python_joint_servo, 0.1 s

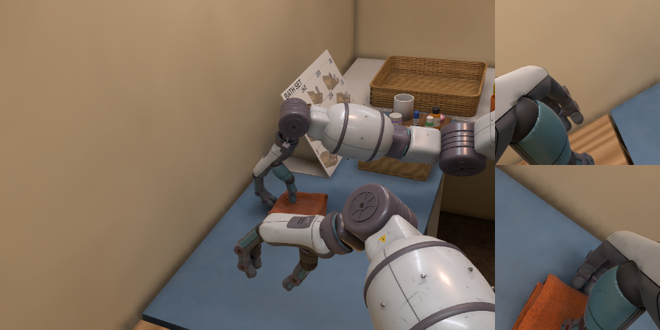R joints 61 21 -27 78 28 -90 20, 821 -210 845, -31 1 -95, 95 0 -31, 47, tips 22 24 153, 30 92 154, 6 91 154. L joints 56 71 -43 135 26 -67 64, 637 292 1054, 34 1 -94, -94 0 -34, 46, tips 21 -25 153, 30 -91 155, 6 -91 154. Torso joints 500. Camera 343 943 1693, 38 -77 -50, -91 -40 -8
right.servo_j([1.064, 0.366, -0.470, 1.363, 0.488, -1.570, 0.353])
right.gripper.move(0.047)
right.move_thumb(0.022, 0.024, 0.153)
right.move_index(0.030, 0.092, 0.154)
right.move_middle(0.006, 0.091, 0.154)
left.servo_j([0.986, 1.240, -0.754, 2.351, 0.454, -1.165, 1.112])
left.gripper.move(0.046)
left.move_thumb(0.021, -0.025, 0.153)
left.move_index(0.030, -0.091, 0.155)
left.move_middle(0.006, -0.091, 0.154)
torso.move(0.500)

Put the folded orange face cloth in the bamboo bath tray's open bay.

right.servo_j([1.061, 0.369, -0.467, 1.377, 0.487, -1.567, 0.357])
right.move_thumb(0.021, 0.024, 0.153)
